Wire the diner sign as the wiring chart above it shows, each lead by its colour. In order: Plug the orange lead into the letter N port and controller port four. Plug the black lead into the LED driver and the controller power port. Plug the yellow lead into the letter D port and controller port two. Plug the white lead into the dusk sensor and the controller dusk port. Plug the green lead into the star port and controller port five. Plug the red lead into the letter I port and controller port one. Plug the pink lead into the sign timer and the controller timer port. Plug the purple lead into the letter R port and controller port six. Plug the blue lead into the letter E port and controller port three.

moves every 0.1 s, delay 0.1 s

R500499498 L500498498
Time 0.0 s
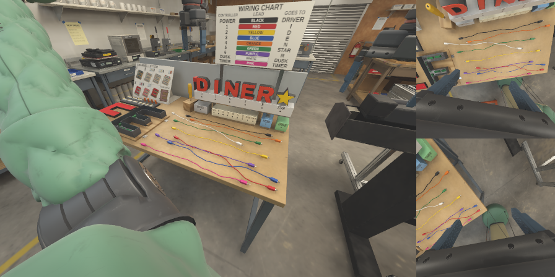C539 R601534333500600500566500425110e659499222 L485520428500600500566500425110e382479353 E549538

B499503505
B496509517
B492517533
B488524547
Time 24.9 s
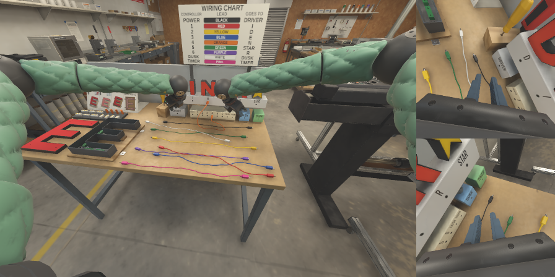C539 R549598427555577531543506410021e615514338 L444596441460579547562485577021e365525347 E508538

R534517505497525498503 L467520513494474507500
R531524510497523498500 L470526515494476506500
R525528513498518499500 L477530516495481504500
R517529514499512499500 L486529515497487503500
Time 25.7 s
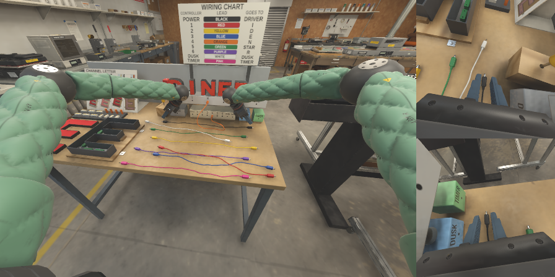C539 R566617434564577499499499400024e609529344 L427616452437577512519500598021e378535356 E508538

L500499499
hold
hold
hold
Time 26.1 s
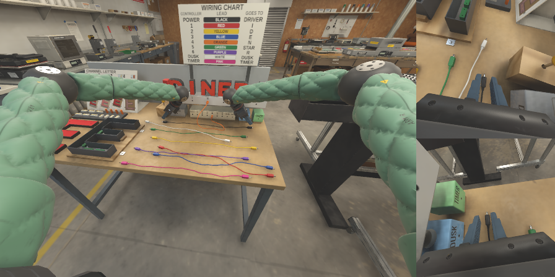C539 R566617435564577499498500400024e609529344 L427617452437577512519500598021e378535357 E508538

R501505499500498500500 L503504499500499500503
R501511498500496500500 L504510499
R501515498 L503513499
R500514499 L501512499
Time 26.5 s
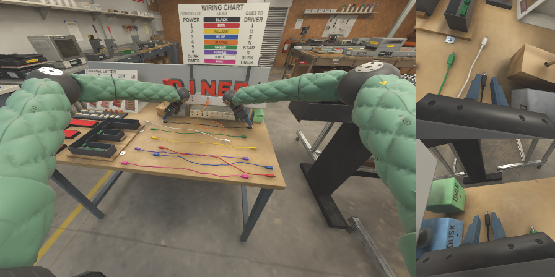C539 R566620435565576501502500400024e609531345 L428620453437577512518500598024e379537358 E508538

R500511499 L501510498
R500506499 L501507498
R501502499e491509505 L501502498
R501500498e490506505
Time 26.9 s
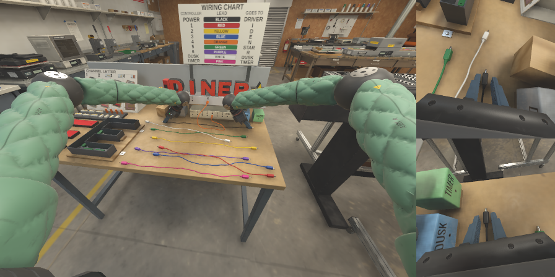C539 R566625435564576501502500400024e609533345 L428625452437577511518501598024e380539358 E508538

L501498499
R500499499500499500476 L501498499500499500476
L501498499
hold
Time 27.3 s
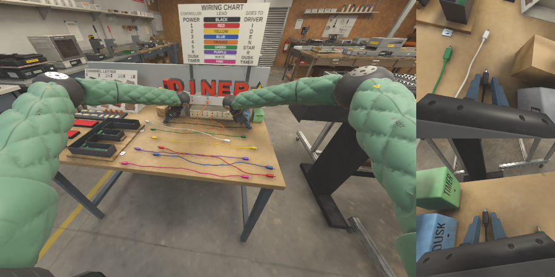C539 R566625435565576502503500400013e608533345 L428625452437577511518501598013e380539358 E508538

hold
hold
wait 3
R502499498
hold
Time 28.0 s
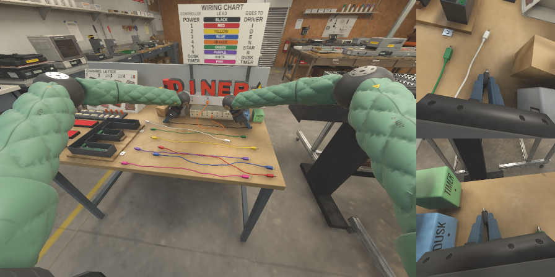C539 R566625435565576502503500400012e608533345 L428625452437576511518501598012e380539359 E508538

hold
R501499499
hold
R501497499 L500497499
R500489497 L501488497
R498478492 L502478493501501500500
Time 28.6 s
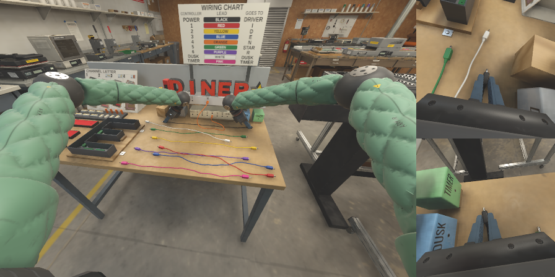C539 R566624434565576502503500400012e609532345 L428624452437577511518501598012e380538358 E508538

R494469479500497500500 L502469479501504500500
R491467465500494500500 L501467464501506500500e480483486
R489467454501492501500 L499467452501509499500
R487470447500490501500 L499469446501511499500
